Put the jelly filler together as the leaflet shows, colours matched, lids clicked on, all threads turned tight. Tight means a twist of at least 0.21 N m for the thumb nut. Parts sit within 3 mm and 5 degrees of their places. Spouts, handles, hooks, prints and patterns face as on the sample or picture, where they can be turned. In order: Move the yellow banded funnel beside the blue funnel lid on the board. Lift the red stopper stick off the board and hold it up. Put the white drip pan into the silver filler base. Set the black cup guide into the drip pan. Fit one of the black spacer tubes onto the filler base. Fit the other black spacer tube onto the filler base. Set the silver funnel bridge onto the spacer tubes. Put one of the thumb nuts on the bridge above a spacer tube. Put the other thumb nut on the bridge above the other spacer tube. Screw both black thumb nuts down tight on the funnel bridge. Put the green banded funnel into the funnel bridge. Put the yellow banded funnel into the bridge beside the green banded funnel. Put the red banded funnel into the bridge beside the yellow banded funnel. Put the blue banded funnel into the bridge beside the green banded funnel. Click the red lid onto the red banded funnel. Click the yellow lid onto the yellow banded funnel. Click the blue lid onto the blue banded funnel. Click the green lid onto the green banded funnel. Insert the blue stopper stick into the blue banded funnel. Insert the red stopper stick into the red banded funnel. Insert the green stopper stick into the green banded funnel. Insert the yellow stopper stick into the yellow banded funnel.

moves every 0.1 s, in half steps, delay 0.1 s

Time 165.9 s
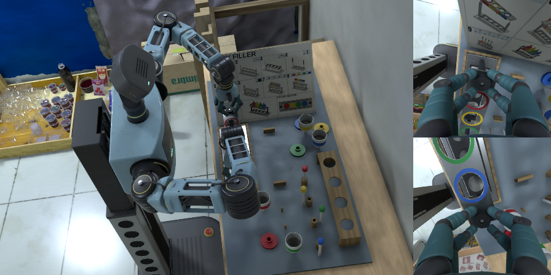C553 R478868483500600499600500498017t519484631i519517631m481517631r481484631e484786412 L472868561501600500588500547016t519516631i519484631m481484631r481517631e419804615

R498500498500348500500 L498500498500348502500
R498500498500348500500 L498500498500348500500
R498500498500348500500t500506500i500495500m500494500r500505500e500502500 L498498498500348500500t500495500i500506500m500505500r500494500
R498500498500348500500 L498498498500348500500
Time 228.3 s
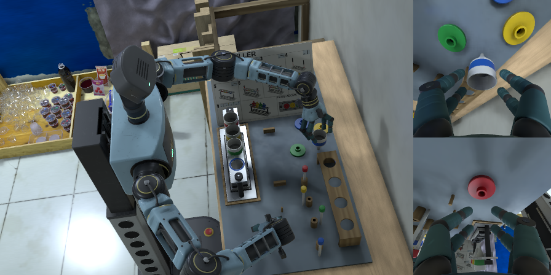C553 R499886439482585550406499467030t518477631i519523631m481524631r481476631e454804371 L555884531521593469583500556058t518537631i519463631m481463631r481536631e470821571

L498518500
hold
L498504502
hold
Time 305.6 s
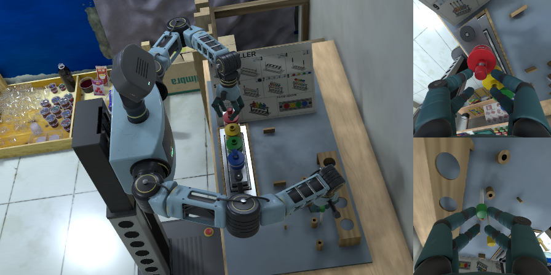C553 R544874453493598520406500467015t518484630i519515630m481509628r481491627e483800406 L472852542489598482590502456029t519523631i519477631m481478631r481523631e432810611

hold
Rt500506499m500499500
hold
R498500496
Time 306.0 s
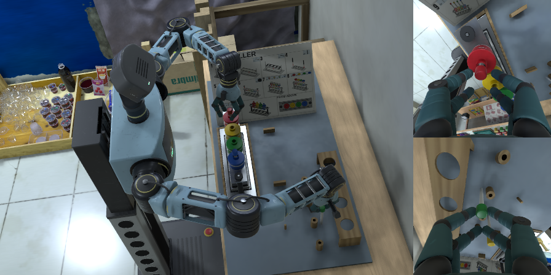C553 R544874453493598520406500467015t518484630i519515630m481507627r481492628e483800406 L472852542489598482590502456029t519523631i519477631m481478631r481523631e432810611

hold
hold
hold
hold
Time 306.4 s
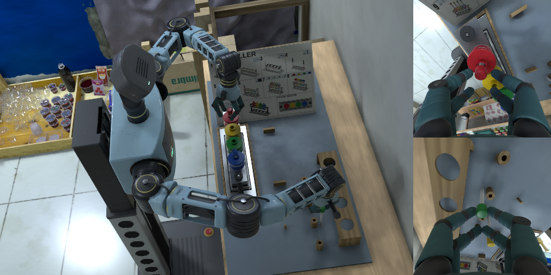C553 R544874453493598520406500467015t518484631i519515630m481507627r481492628e483800406 L472852542489598482590502456029t519523631i519477631m481478631r481523631e432810611

R496480500t500510496i500484493m500493497r500507497 L498482500
R496460500t500514494i500478490m500488494r500512494 L500466502
R498426500m500488494r500512494 L507452517504500496500
R496402502t500515494i500476489m500487494r500513494 L518452533508500495500
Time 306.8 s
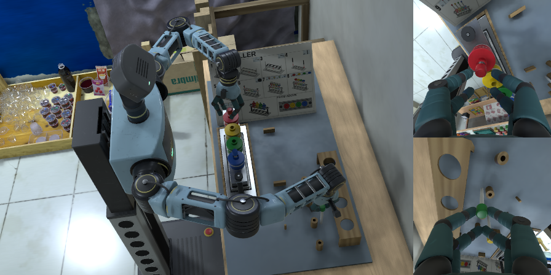C553 R544870453493598520406501467014t518485630i519515630m481505627r481494627e483798405 L473848542489598482590502456029t519523631i519477631m481478631r481523631e432809611

R487384509500504500500 L536468565515500491500
R475380520498510500500e489438491 L552488590521500487500
R453388541498520502500 L559504604523500486500
R434400562498528502500 L557510602525500486500
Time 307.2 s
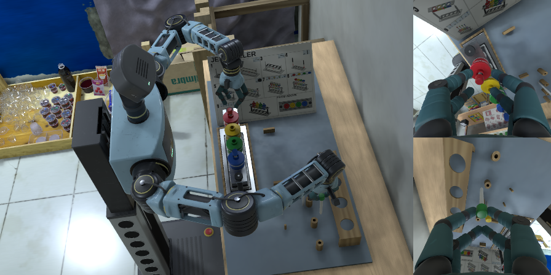C553 R542852456495598520404501471013t518485630i519514630m481505627r481494627e481788402 L480845554495599491590501456029t519523631i519477631m481478631r481523631e430806612

R414420580498538502500 L543516579519500489500
R402434592498542502500 L527518552515500493500
R395446599498546502500 L514516527
R391450601498548502500
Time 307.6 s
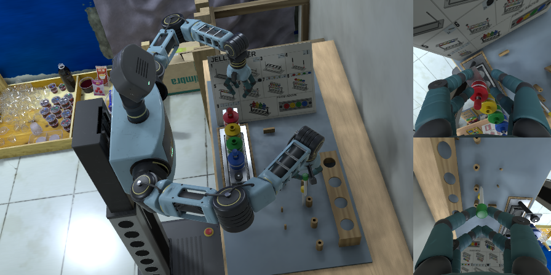C553 R526839471500598519400501495013t518485630i519514630m481505627r481494628e478780401 L486848565499600500590501456029t519523631i519477631m481478631r481523631e428806613

R391454603498548500500
R389454603500548500500e491438543
R389454603500548500500
R389454603502548500500
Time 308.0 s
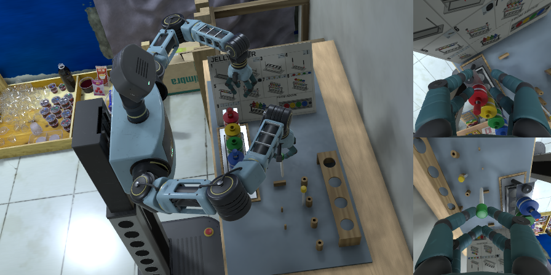C553 R511832485505598517402501518013t518485630i519514630m481505627r481494628e476770407 L486848566499600500590501456029t519523631i519477631m481478631r481523631e428806613

R391454603502550500500
R391454603504550500500
R391454603504548500500
R391456601504548500500
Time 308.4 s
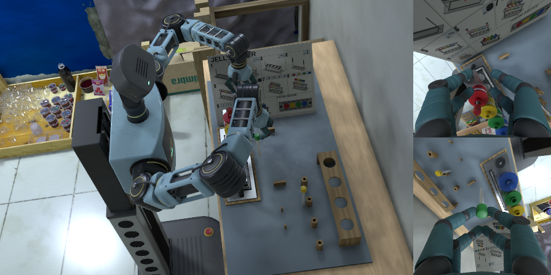C553 R493824504511598516412502547013t518485630i519514631m481505627r481494628e473760418 L486848566499600500590501456029t519523631i519477631m481478631r481523631e428806613

R399460593504544500500
R410472582506538500500
R436496558504528500500
R460518535
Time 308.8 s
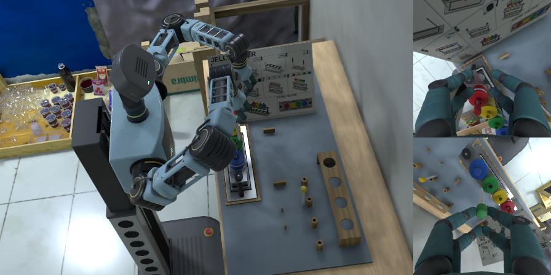C553 R481820515514598515422502562013t518485630i519514631m481505627r481494628e468753431 L486848566499600500590501456029t519523631i519477631m481478631r481523631e428806613

R479528515502508502500
R490524503
R496516500
R496508500502500500500
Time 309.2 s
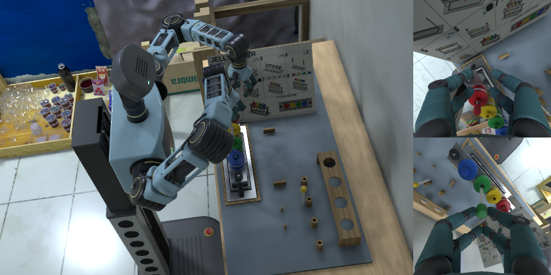C553 R478824517514598515424500565013t518485630i519514631m481505627r481494628e468753434 L487848566499600500590501456029t519523631i519477631m481478631r481523631e428806613

hold
hold
hold
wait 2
R498498496
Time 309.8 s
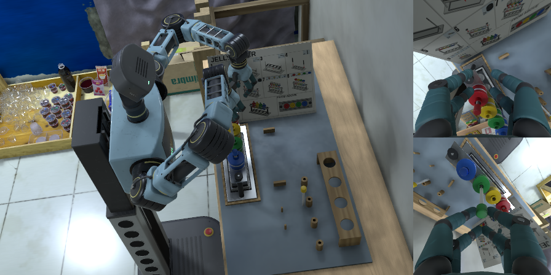C553 R478825518514598516424500565013t518485630i519514631m481505627r481494628e468753434 L486848566499600500590501456029t519523631i519477631m481478631r481523631e428806613

L498498496
R498498496
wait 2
R500508496
R500518496502500500500
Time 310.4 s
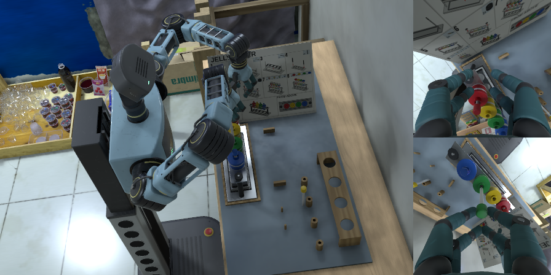C553 R478825517514598516424500565013t518485630i519514631m481505627r481494628e468753434 L486848566499600500590501456029t519523631i519477631m481478631r481523631e428806613

R500526496
R498528496
R498524496
R498516496
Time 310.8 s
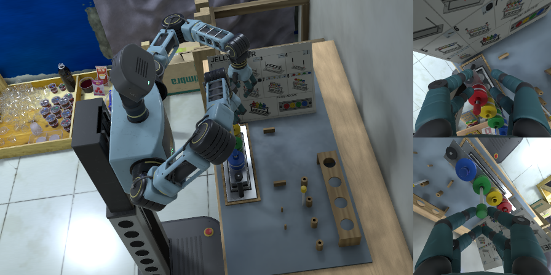C553 R479829517514598516424500565013t518485630i519514631m481505627r481494628e469754434 L487848565499600500590501456029t519523631i519477631m481478631r481523631e428806613

R498510498
Ri500476488
hold
hold
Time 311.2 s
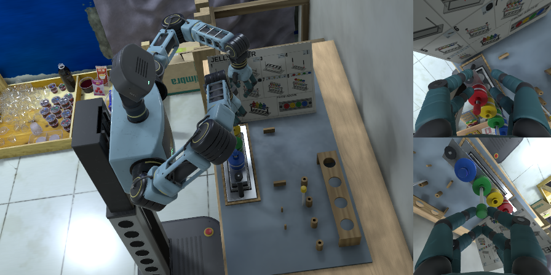C553 R479830517514598517424500565013t518485630i519514630m481505627r481494628e470754435 L486848566499600500590501456029t519523631i519477631m481478631r481523631e428806613

hold
R496510496502500500500e498498502
R496524496
R496550494
R496572496
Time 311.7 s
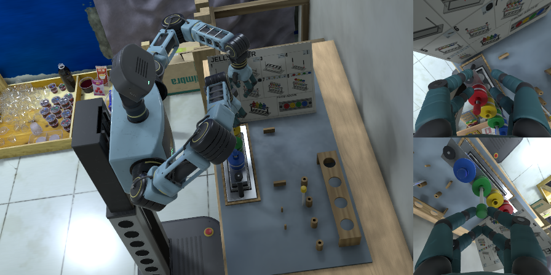C553 R478835517514598517424499565013t518485630i519514630m481505627r481494628e470754435 L486848565499600500590501456029t519523631i519477631m481478631r481523631e428806613

R496584496
R496584498
R496570498
R498554496
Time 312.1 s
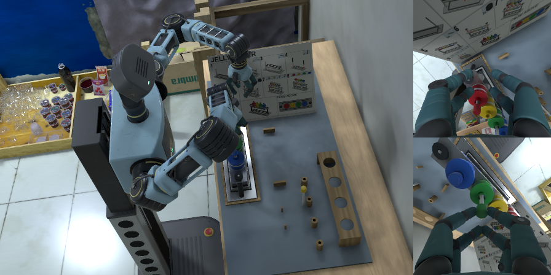C553 R478848517513598517424499565013t518485630i519514630m481505627r481494628e472758439 L487848566499600500590501456029t519523631i519477631m481478631r481523631e428806613

R498536496
R498522496
R498512498
hold
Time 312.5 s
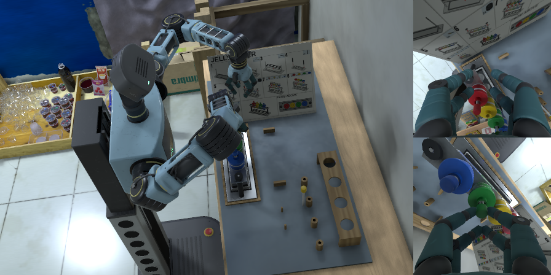C553 R479852517514598517424499565013t518485630i519514630m481505627r481494628e472759441 L486848565499600500590501456029t519523631i519477631m481478631r481523631e428806613

hold
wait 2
Rt500507498i500487495m500494497r500506497
Rt500501500i500501500m500501500r500501500
Rt500498500i500502500m500502500r500498500
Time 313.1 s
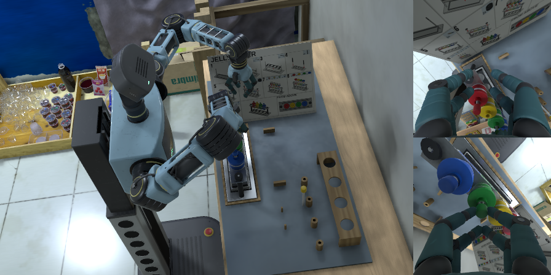C553 R479852517514598517424499565014t518484630i519515631m481506628r481494628e472759441 L486848566499600500590501456029t519523631i519477631m481478631r481523631e428806613

Rt500496500i500504500m500504500r500496500
Rt500493500i500505500m500510501r500490501
Rt500493500i500506500m500512502r500488502
Rt500497500i500504500m500511502r500489502
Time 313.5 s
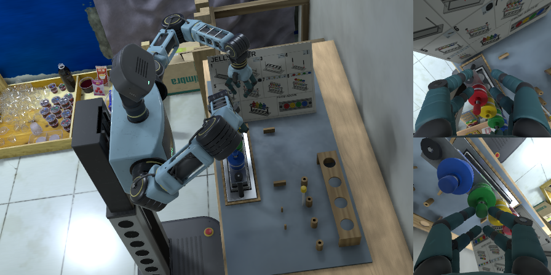C553 R479852517514598517424499565025t518479631i519520631m481512628r481488628e472759441 L486848566499600500590501456029t519523631i519477631m481478631r481523631e428806613

Rm500507502r500493502
R496490498r500496501
R496474498m500503501r500497501
R505456490500498500500
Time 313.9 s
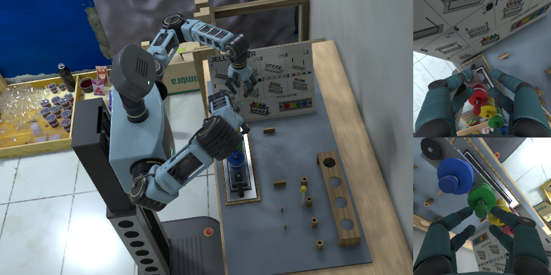C553 R478851517514598517424499565029t518477631i519522631m481521631r481479630e472759441 L487848566499600500590501456029t519523631i519477631m481478631r481523631e428806613

R517442481502492500500
R541448463504482500500t500499500i500501500m500502500r500498500
R570472439504470500500
R594496418506462500500
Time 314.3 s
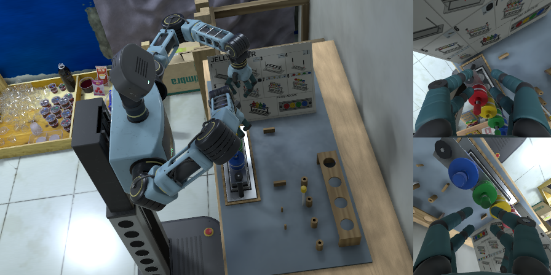C553 R482843514512597519421498561030t518477631i519523631m481523631r481477631e473759431 L486848566500600500590501456029t519523631i519477631m481478631r481523631e428806613

R606512407506456500500
R611518403508452499500
R613520401508452497500
R613520399508452497500
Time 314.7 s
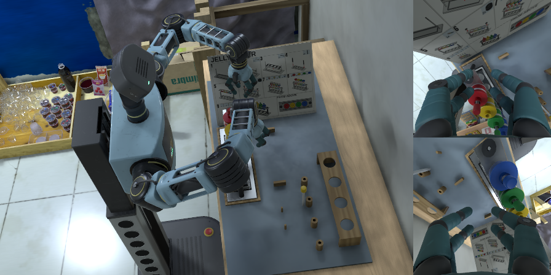C553 R501845499506596526407495537031t518476631i519523631m481524631r481476631e478769414 L487848565500600500590501456029t519523631i519477631m481478631r481523631e428806613

R613520399510452495500
R615520399511452493500
R615522399511452493500
R604532407511456493500
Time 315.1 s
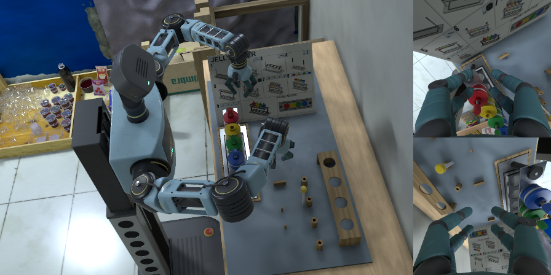C553 R520848483500594533401496511031t518476631i519523631m481524631r481476631e479781402 L486848565500600500590501456029t519523631i519477631m481478631r481523631e428806613

R587552422511462493500
R562564444508472495500
R536566466
R515556485
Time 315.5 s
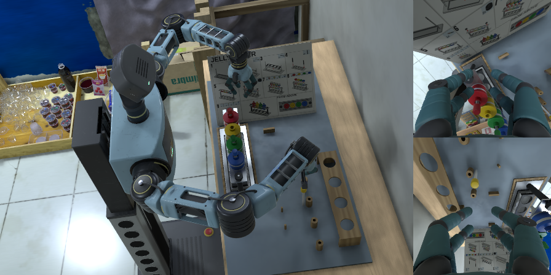C553 R532857473496593537400498493031t518476631i519523631m481524631r481476631e480790400 L487848565500600500590501456029t519523631i519477631m481478631r481523631e428806613

R504540496
R498524500
hold
hold
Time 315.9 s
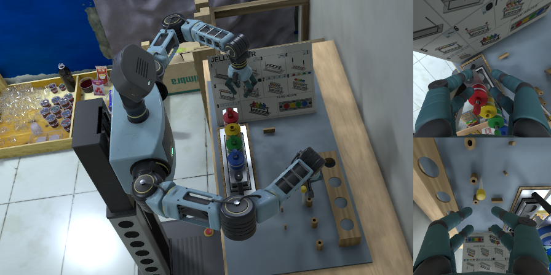C553 R532862473496593537400499493031t518476631i519523631m481524631r481476631e480793400 L486848565500600500590501456029t519523631i519477631m481478631r481523631e428806613

R498500498
hold
hold
R498510500500500498500
R500522500
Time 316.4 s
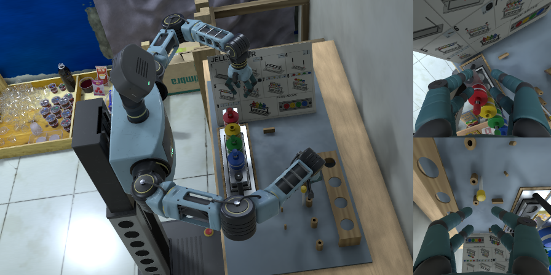C553 R532863473496593537400499493031t518476631i519523631m481524631r481476631e480793400 L486848565499600500590501456029t519523631i519477631m481478631r481523631e428806613

R500538500500500496500
R500550500
R500548500
R498540500
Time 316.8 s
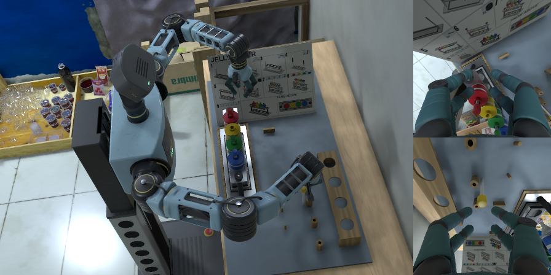C553 R533869473498593537400500493031t518476631i519523631m481524631r481476631e481796401 L487848565499600500590501456029t519523631i519477631m481478631r481523631e428806613

R498528500
R498518500
R498510500
hold
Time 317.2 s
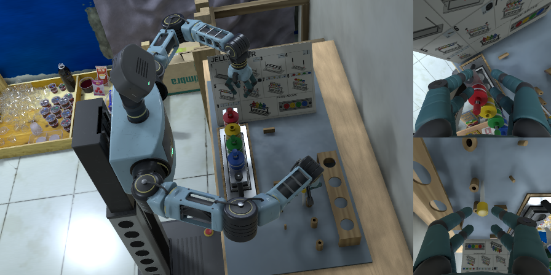C553 R533873473498593538400501493031t518476631i519523631m481524631r481476631e481798402 L486848565499600500590501456029t519523631i519477631m481478631r481523631e428806613

hold
Rt500505500i500494500m500495500r500505500
Rt500511500i500489500m500489500r500511500
Rt500511500m500489500r500511500
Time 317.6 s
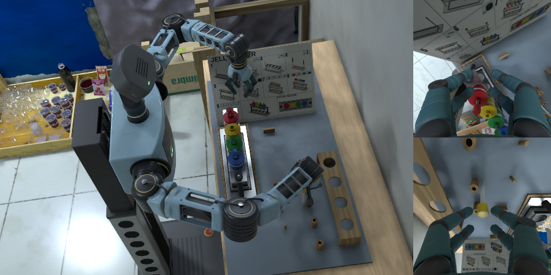C553 R533874473498593538400501493022t518481631i519519631m481520631r481480631e482798402 L486848565499600500590501456029t519523631i519477631m481478631r481523631e428806613

Rt500502500i500495499m500495499r500505499
Rt500503498i500491496m500493497r500507497
Rt500505497i500488495m500492496r500508496
Rt500508497i500488496m500491497r500509497
